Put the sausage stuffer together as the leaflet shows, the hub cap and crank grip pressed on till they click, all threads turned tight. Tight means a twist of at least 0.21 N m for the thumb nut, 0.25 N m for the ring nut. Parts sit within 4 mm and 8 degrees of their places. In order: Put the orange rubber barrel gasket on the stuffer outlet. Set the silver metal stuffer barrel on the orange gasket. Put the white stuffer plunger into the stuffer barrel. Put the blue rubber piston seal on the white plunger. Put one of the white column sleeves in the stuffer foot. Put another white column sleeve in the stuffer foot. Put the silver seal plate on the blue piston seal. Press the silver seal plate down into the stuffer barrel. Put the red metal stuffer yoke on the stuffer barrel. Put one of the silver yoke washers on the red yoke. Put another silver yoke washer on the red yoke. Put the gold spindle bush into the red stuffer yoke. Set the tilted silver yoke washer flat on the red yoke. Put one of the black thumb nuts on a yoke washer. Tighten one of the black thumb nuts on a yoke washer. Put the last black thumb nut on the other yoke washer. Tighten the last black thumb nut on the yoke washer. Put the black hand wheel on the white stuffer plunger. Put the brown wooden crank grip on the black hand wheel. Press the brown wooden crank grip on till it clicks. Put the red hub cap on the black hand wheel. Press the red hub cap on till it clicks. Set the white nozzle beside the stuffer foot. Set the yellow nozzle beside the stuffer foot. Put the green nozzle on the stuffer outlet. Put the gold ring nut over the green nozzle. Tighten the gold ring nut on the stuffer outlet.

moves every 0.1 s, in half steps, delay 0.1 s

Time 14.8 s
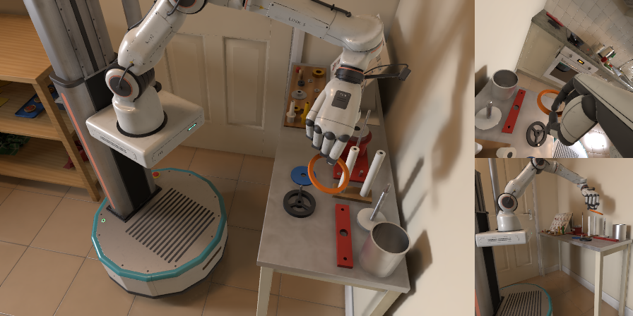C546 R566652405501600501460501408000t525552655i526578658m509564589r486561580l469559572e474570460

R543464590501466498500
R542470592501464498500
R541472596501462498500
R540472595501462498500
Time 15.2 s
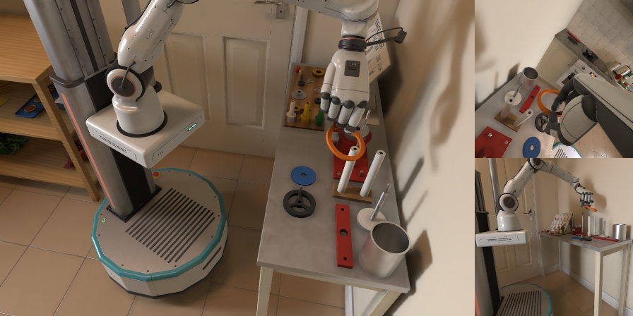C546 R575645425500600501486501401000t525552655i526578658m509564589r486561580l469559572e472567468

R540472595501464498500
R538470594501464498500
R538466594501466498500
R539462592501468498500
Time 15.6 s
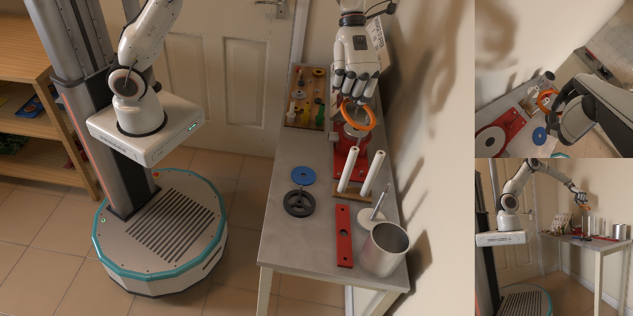C546 R584639446500600500513500401000t525552655i526578658m509564589r486561580l469559572e471567474

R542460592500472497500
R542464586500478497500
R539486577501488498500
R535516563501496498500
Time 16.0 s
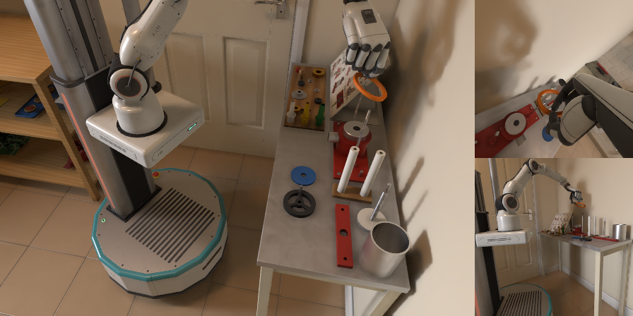C546 R593633465500600499529499404000t525552655i526578658m509564589r486561580l469559572e476571481

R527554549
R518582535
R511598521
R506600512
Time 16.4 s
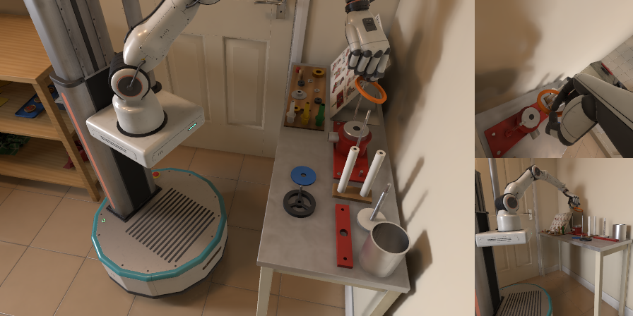C546 R599649474500600499530499405000t525552655i526578658m509564589r486561580l469559572e482577485

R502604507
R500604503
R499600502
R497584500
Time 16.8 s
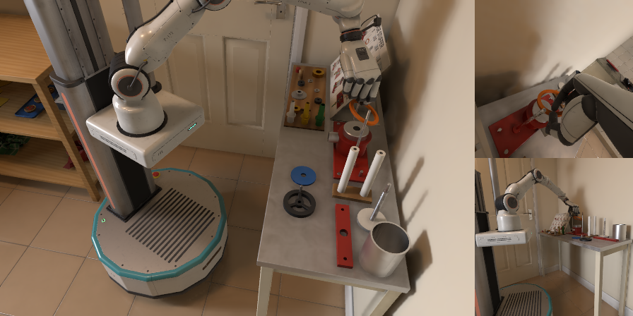C546 R600672475500600500530500405000t525552655i526578658m509564589r486561580l469559572e486581486

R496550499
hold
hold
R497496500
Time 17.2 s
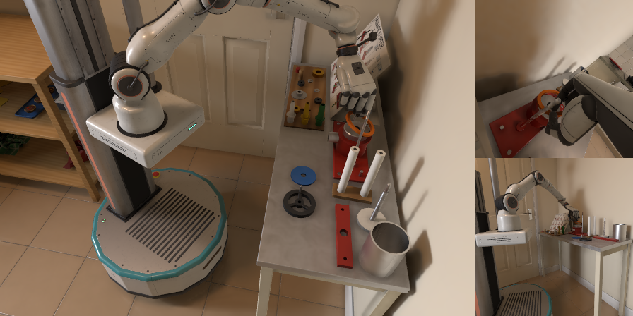C546 R600678475501600500530500405000t525552655i526578658m509564589r486561580l469559572e487583486

hold
R496506499
R495522496
R497532498
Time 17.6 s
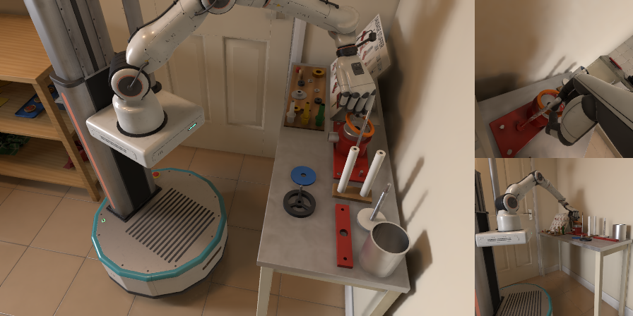C546 R599681475501600500530500405000t525552655i526578658m509564589r486561580l469559572e488583486

R497528500
R495518503
R494514508
R494512508
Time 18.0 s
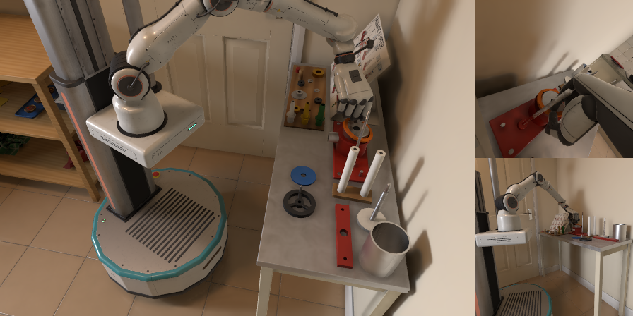C546 R599686476501600500530500405000t525552655i526578657m509564589r486561580l469559572e489585487

R493508509
R494504508t500502499i500497498
Rt500499500i500499500
Rt500498500i500501500
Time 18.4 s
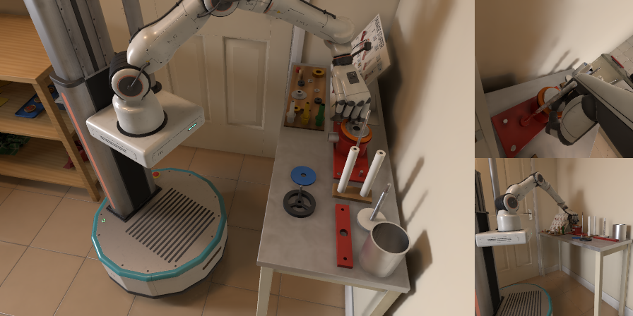C546 R598688477501600500530500405000t525553654i526578658m509564589r486561580l469559572e489585487

Rt500497500
Rt500497500i500502499
Rt500497500i500502499
Rt500492500i499510499m500498506r500497504l501498504
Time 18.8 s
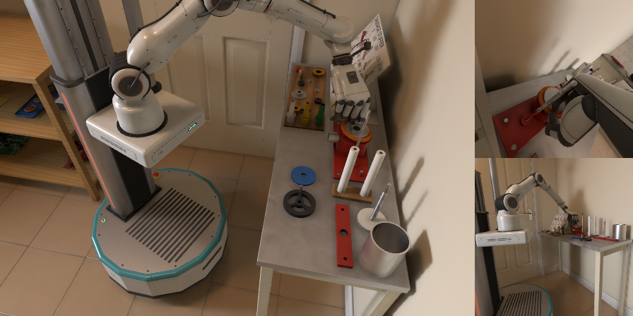C546 R598688478501600500530500405002t525549654i526581657m509564589r486561580l469559572e489585488

R498498499t500495500i499508499m500499508r500498504l500498504
Rm500500508r500498509l501497508
Rm499500508r500498507
Rm499499507r500500505l500500504
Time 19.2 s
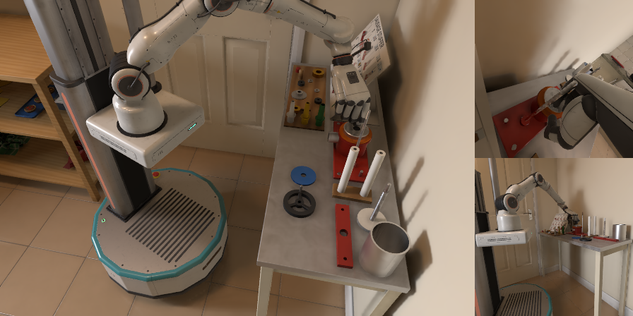C546 R598688478501600500530500405010t525544654i525589656m509563600r486558589l470556580e489585488

Rm500500503r500500503l500500503
Rm500500503r500500503
Ri500499500l501500502
Rr500499502l501500502
R497486500
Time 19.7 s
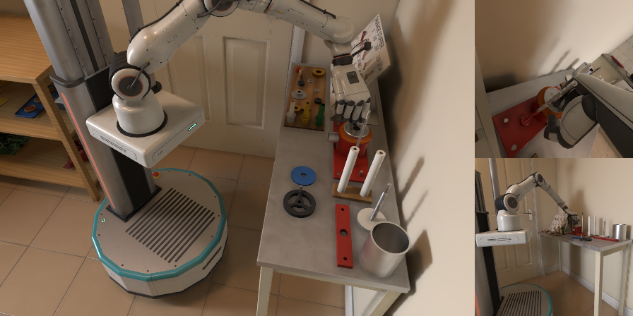C546 R598688478501600500530500405010t525544654i525589657m509562605r486558593l469556584e489585488

R496464499
R483446502499498502500
R459440506499494504500
R444442509499494504500
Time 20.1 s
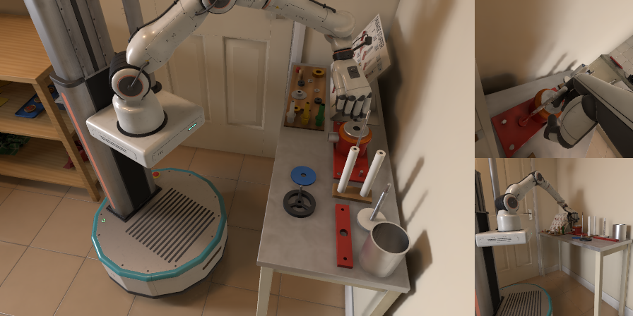C546 R596680478500600500531500405010t525544654i525589657m509562605r486557594l470556585e484579487

R443444511499496504500
R459460511
R479482507499498502500
hold
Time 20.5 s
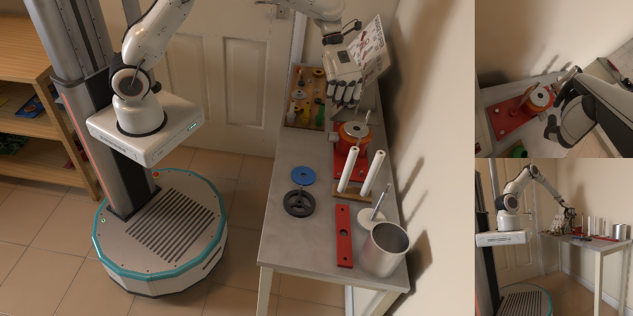C546 R586670480498600499533500406010t525544654i525589657m509562605r486557594l470556585e476572487

hold
hold
Rt500499502i500502503m500500502
Rt500491511i498514514m499501513
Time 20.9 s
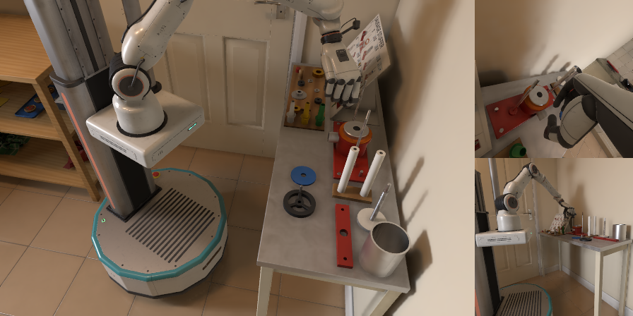C546 R586670480498600499534499406010t525544655i525590658m509562605r486557594l470556585e476572487

Rt499469522i501535522m498520549
Rt500456519i507549515m497551565
Rt499457508m499581551
Rt498473499i507516499m502557520
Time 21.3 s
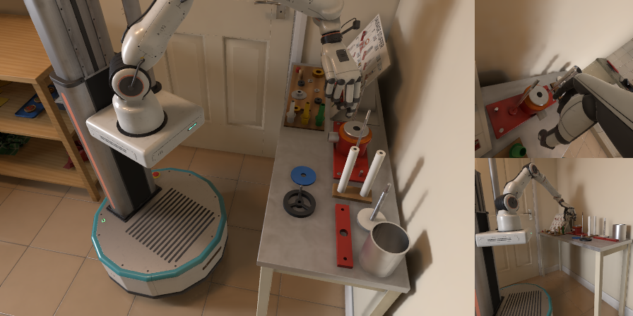C546 R586670480498600499534500406108t524498678i530641679m506614676r486557594l470556585e476572487

Rt497486497i504508498m503533502
Rm502513499
hold
Rt500499500
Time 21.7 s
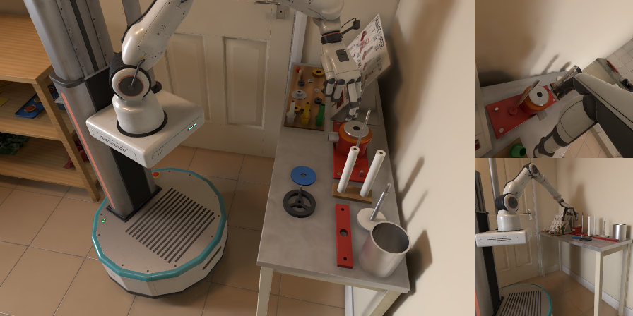C546 R586670480498600499534500406137t521484675i534649677m509649678r486557594l470556585e476572487

hold
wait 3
R477492474499498502500t500505501i500491501m500494500
R457486448t500511501i500485501m500488500
R443482424500496503500t500513501m500487500
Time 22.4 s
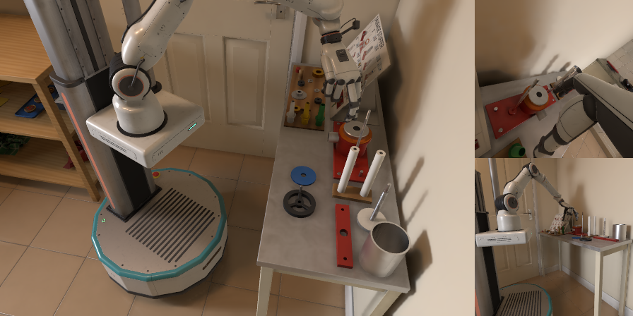C546 R583670476497600498535499406135t522488676i534642678m509645678r486557594l470556585e472568484

R437484415499496504500t500506500m500494500
R437484409499496504500t499502500m500499500
R441484407498496503500t500507501i500496500m500496500r500500499l500500499
R446484404498496503500t500503500i500499500m500497500r500501500l501500500
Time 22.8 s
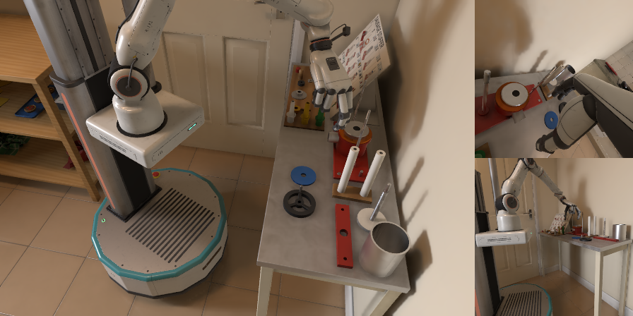C546 R571666458495600498538500408117t521497677i534633678m509636678r486557594l470556585e460560476

R454482400496496505500t500506500i500498500m500497500r500500499l500500499
R469480397496496505500t500498499i500502500m500500501r500500501l501500500
R485480394496496505500t500498500
R506484393496494505500
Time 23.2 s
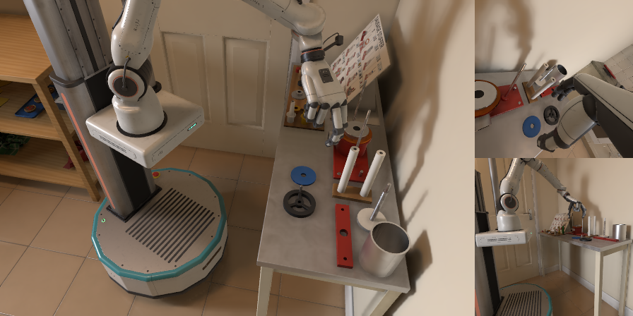C546 R562663436492600496541500409110t521501676i534632678m509633678r486557594l470556584e454557470

R526486393496494505500m500500499
R540490397496494505500
R548496403496494505500
R554504402496496502500
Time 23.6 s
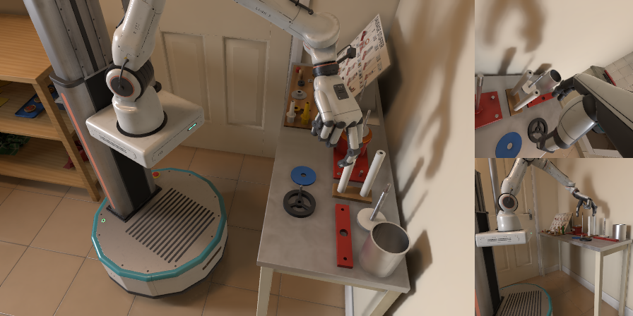C546 R569661413488599495546501411112t521500677i534633678m509633678r486557594l470556584e463562463

R554510402497496500500
R551514403496496499500
R552516401496496499500
R551522403
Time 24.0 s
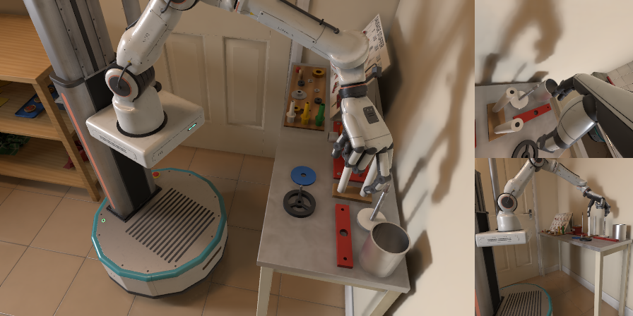C546 R580663391485599493548501413112t521500677i534633678m509633677r486557594l470556584e476573453

R550524404496498499500
R547528405
R546532406
R539534418
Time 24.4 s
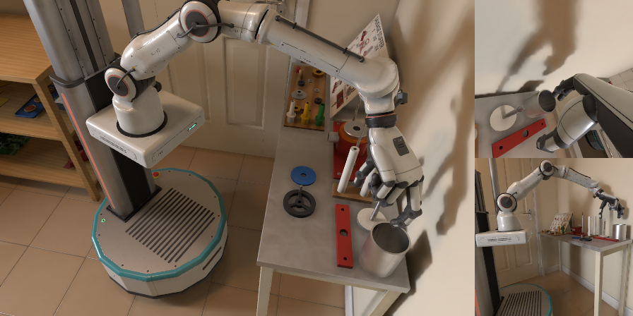C546 R591669370484598492549501413112t521500677i534633678m509633677r486557594l470556584e488590442

R531532438
R516520467
hold
R503498502
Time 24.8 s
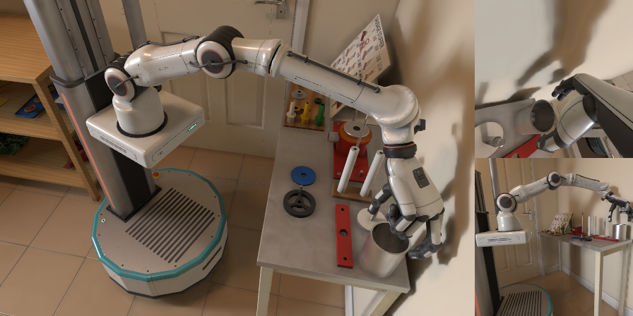C546 R596675359485598492549500413112t521500677i534633678m509633677r486557594l470556584e492601437

hold
hold
hold
hold
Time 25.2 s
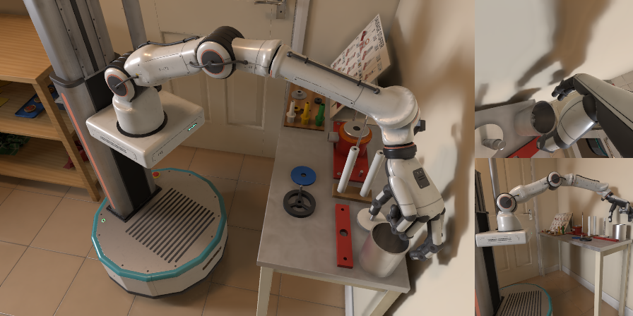C546 R596675359485599491549500413112t521500677i534633678m509633677r486557594l470556584e492601437

R499496502
hold
hold
hold
R497518500
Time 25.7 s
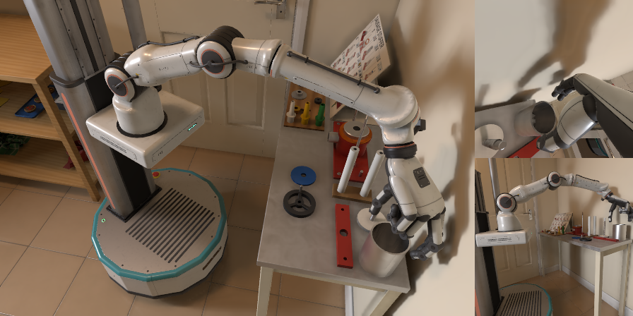C546 R597675359485599491549499413112t521500677i534633678m509633677r486557594l470556584e492601437

R497540500
R496550499
R496542499
R496522499
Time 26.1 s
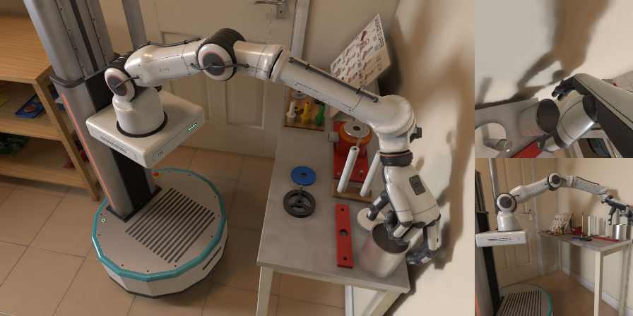C546 R596683359485598491549500413112t521500677i534633678m509633677r486557594l470556584e493603437

R497506500
hold
Rt500502500i500497500m500497500
Rt500504500i500495500m500495500
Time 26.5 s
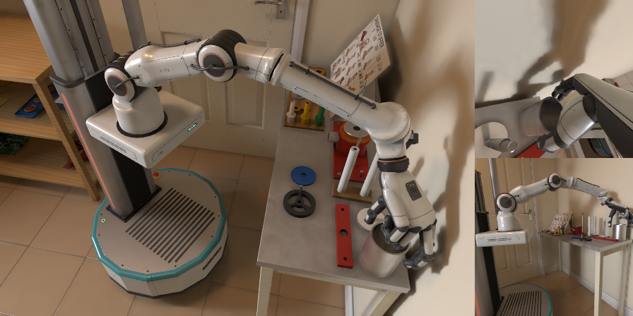C546 R596685359485599491549499413111t521500677i534632678m509633677r486557594l470556584e493603437

Rt500504500i500495500m500495500
Rt500504500i500494500m500495500
Rt500504500i500494500m500495500
Rt500504500i500494500m500495500
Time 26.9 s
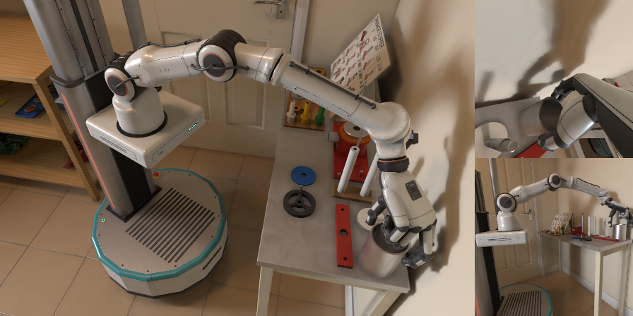C546 R596685359485599491549499413098t522505677i534624678m509626677r486557594l470556584e493603437

Rt500504500i500495500m500495500
Rt500504500i500495500m500495500
Rt500504500i500495500m500495500
Rt500499500i500499500m500495500
Rt500508500i499496500m500497500r500500498l500500499
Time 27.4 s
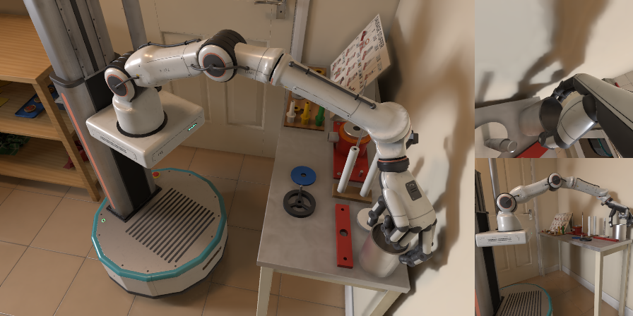C546 R596685359485599491549499413090t522508677i534619678m509619678r486557594l470556584e493603436

Rt500519499i499491500m500493499r500500496l500500496
Rt501528498i499488499m500490498r500500496
Ri499488499m500489498r500500496l501501496
R498496499t501528498i499485499m500487498r500500496l501501496
R498484499r500500496
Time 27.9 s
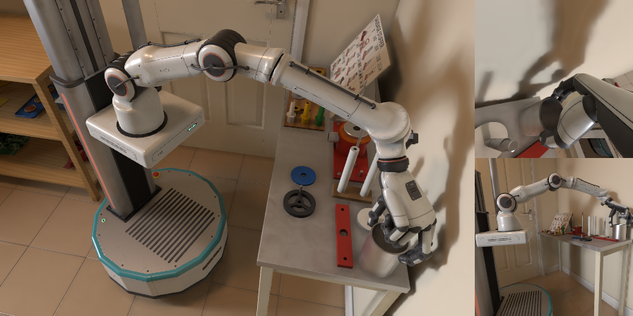C546 R596685359485599491549499413087t521511677i534618678m509619678r486557589l470556580e493604437

R498472499r500501496l500501497
R497464500t502528498i499486499r500501496l500501497
R499464502
R499476502r499501496l500501497
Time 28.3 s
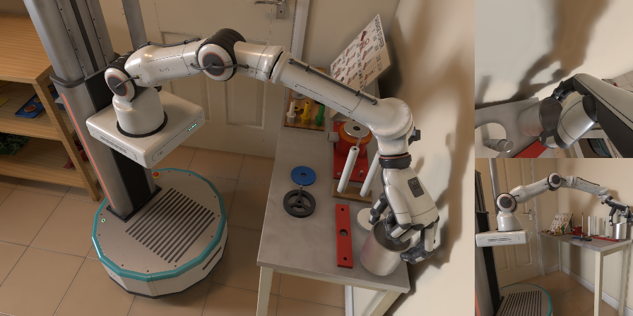C546 R596681359485599491549499413087t521510677i534618678m509619678r487558584l470558575e493602437

R497488500502500501500
hold
Rr500502499l500501499
hold
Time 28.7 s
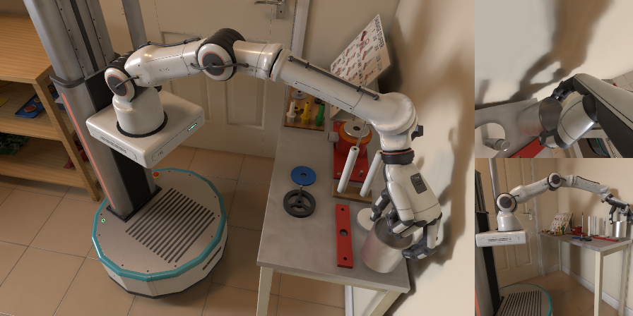C546 R596679359485598492549500413087t522510677i534618678m509619678r486559580l469559573e493603437

hold
Rr499502499
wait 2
R496460502
R495422503
R494398508
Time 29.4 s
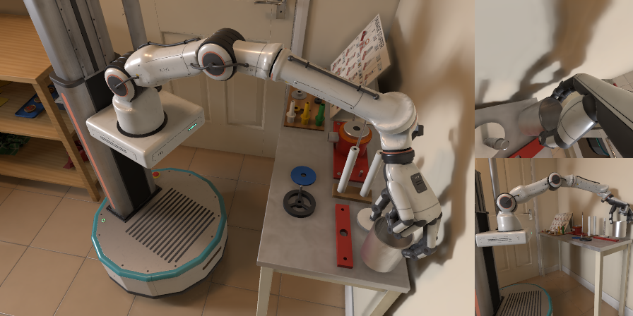C546 R596674359485598492549500413087t522510677i534618678m509619678r485561579l469560572e492600437

R490402515
R487398523
R480396532500498500500
R474402546
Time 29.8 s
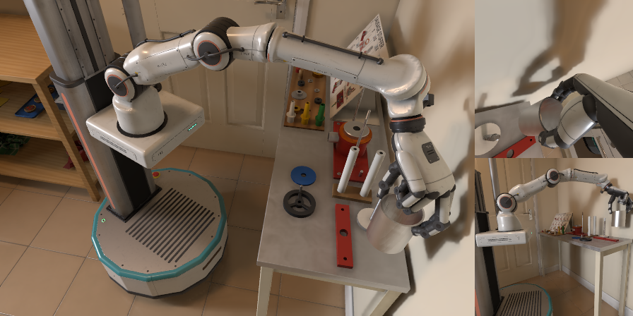C546 R594653363485599491550500413087t522511677i534618678m509619678r485561579l469560572e488592440

R469410555
R467422568502498501500
R461432579
R459446587502498501500
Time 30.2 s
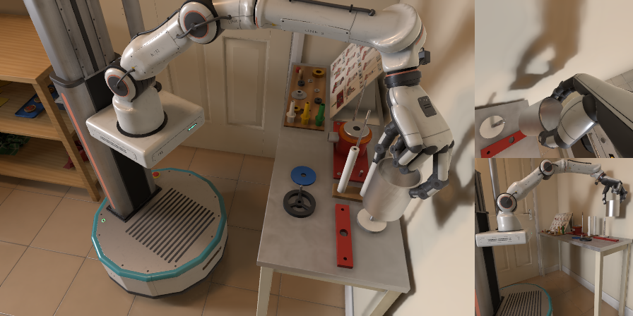C546 R588635376486599491551499414086t522511677i534618678m509619678r485561579l469560572e479577449

R460458593502498501500
R459470597500496503500
R461476601
R465480602502496501500
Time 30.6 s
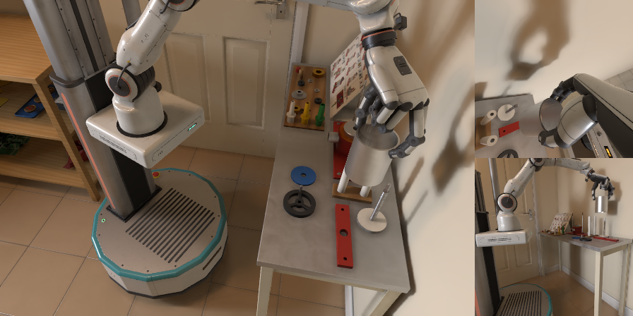C546 R580627396486599490553499415086t522511677i534617678m508619678r485561579l469560572e466564459

R470484603502496501500
R475486605502496501500
R483484606503496502500
R491482605503496502500
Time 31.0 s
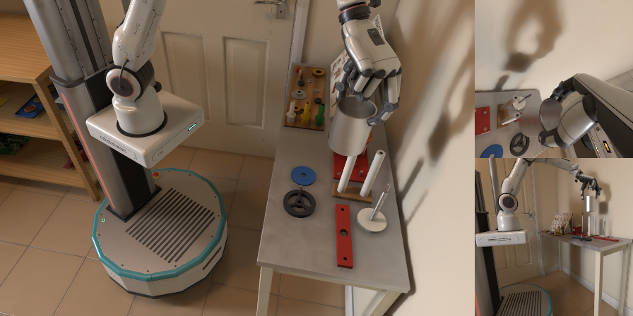C546 R574624419487599489555498417086t522511677i534617678m508619678r485561579l469560572e457558467

R500480604502496501500
R512478604502496501500
R526476602502494501500
R543478595
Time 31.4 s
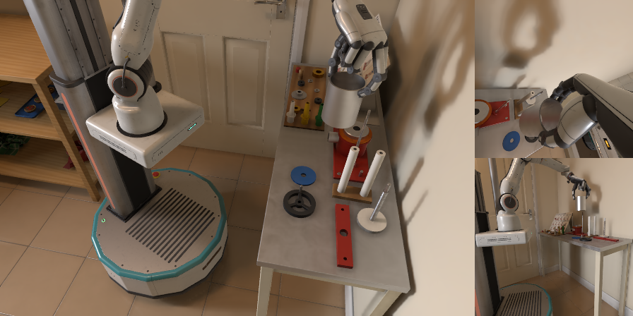C546 R576619441488599489558498419086t522511677i534617678m508619678r485561579l469560572e457558473

R554480586502496501500
R567488576
R576502562
R571532543
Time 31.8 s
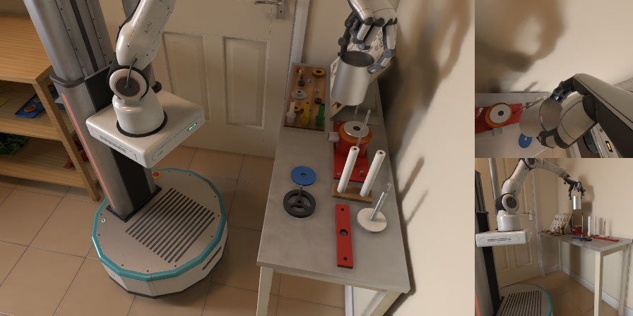C546 R588616460487599489560499420086t522511677i534617678m508619678r485561579l469560572e473568479

R561562530
R543584516
R529594508
R516602502
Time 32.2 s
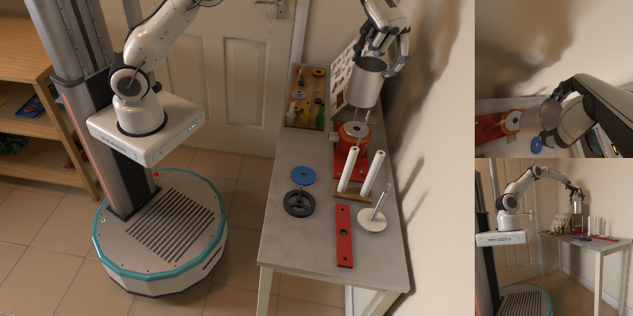C546 R601631466486598489560500420086t522511677i534617678m508619678r485561579l469560572e484578482

R509604502
R503594500
R500580500
R498544499
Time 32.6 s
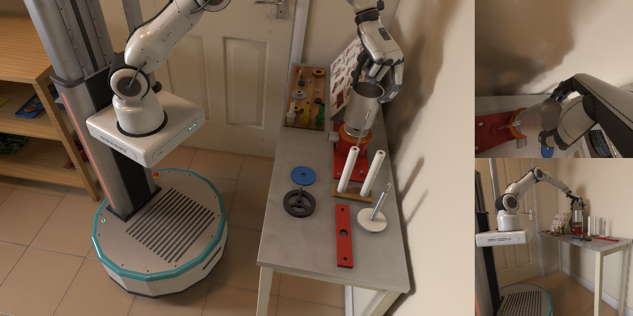C546 R603653466486598489560500420086t522511677i534617678m508619678r485561579l469560572e486580482

hold
hold
hold
R499498502
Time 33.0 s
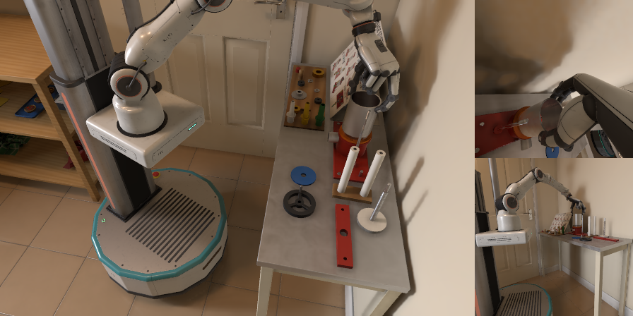C546 R603657466487599489560499420086t522511677i534617678m508619678r485561579l469560572e485580482

R499500502
R499506502
R498512499
R498518499
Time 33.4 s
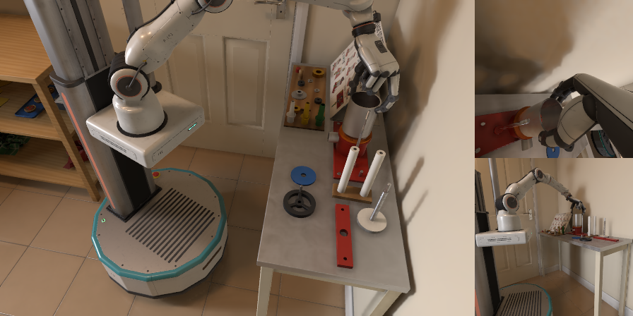C546 R604658467487599489560499420086t522511677i534617678m508619678r485561579l469560572e486580482

R497516500
R497506500
R496500499
hold
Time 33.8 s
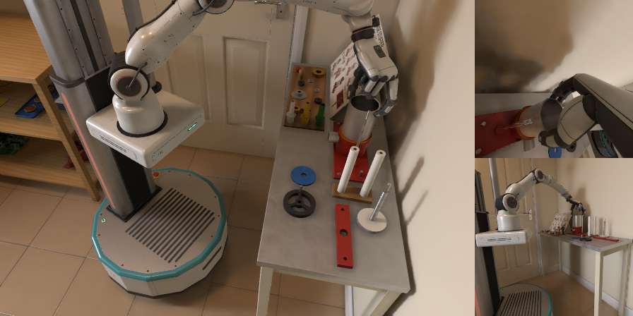C546 R604661466487599489560499420086t522511677i534617678m508619678r485561579l469560572e486581482

hold
R497502500t500521499i498491500m501490499
Rt500507500i499497500m500496500
Rt500499500i500501500m500501500
R496502499t500499500m500501500
Rt501499500i500502500m500502500
Rt500498500i500502500m500502500
Rt500495500i500507500m500506500r500499502l500499502
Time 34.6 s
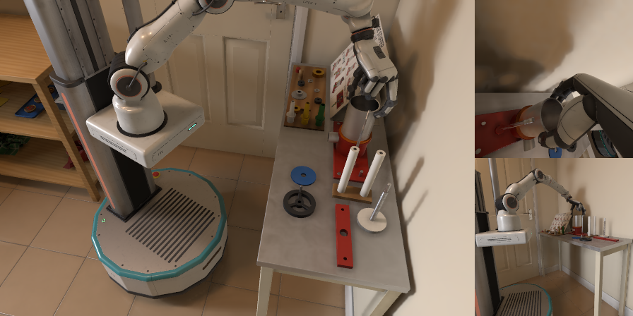C546 R604662466487599489560499420090t522509677i534619678m508621678r485561579l469560572e487581482

Rt500493500i500510500m500508500
Rt500497500i500507500m500506500r500497508l501497507
Rr500498505l502496506
R497492500t499503500i499497500m500497500r500498511l501498509
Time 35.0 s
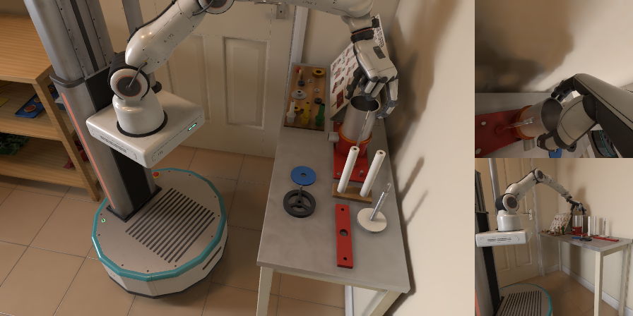C546 R604662466487599489560499420105t522503677i534629678m509629678r486559583l469558576e486581482

R497468500t499508500i499491500m500491500
R497444495t499512500i500488500m500488500
R495434478t500511500i500488500m500488500r500500501l501500501
R490440454503502500500t500510500i500488500m500488500
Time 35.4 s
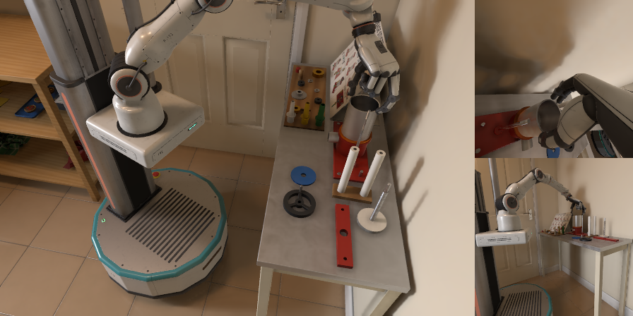C546 R603654466487599489560499420084t521513677i534618678m508618678r486557594l469556584e485579481

R486450428504502498500t500510500i500488500m500488500
R482462410504504495500t500510500i500488500m500488500
R478472399502504494500t500510500i500488500m500488500
R476480397502504494500t500510500i500488500m500488500
